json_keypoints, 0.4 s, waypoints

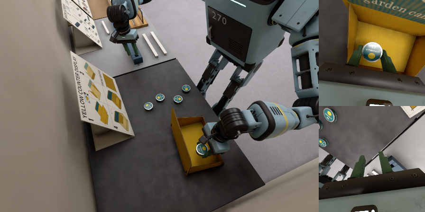R 504 -252 963, -11 14 -98, 63 -75 -18, 35. L 532 348 864, 32 -13 -94, -36 -93 0, 47. Base. Camera 800 474 1551, -30 -49 -82, -82 57 -4
{"right": {"points": [517.1, -268.9, 1080.7, 486.5, -231.3, 967.5, 521.5, -273.1, 957.7]}, "left": {"points": [494.2, 362.7, 976.8, 520.3, 316.6, 864.1, 544.4, 378.7, 863.9]}, "base": [0.0, 0.0, 0.000]}

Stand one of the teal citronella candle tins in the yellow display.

{"right": {"points": [517.3, -269.0, 1080.6, 486.6, -231.3, 967.5, 521.6, -273.2, 957.6]}, "left": {"points": [527.8, 352.1, 923.4, 555.7, 309.9, 810.7, 576.9, 364.6, 810.8]}, "base": [0.2, 0.2, 0.000]}
